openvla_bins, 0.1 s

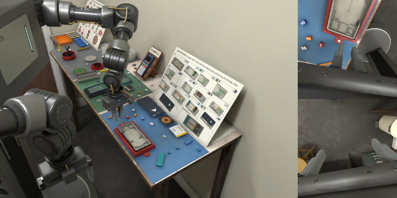R -219 250 701, 0 80 60, 81 -35 48, 110. L -139 80 1112, -1 80 60, -76 38 -52, 19. Base. Camera 797, 0 -80 -60

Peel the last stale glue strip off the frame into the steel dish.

128 128 128 128 128 128 255 132 134 121 127 134 132 44 128 128 128
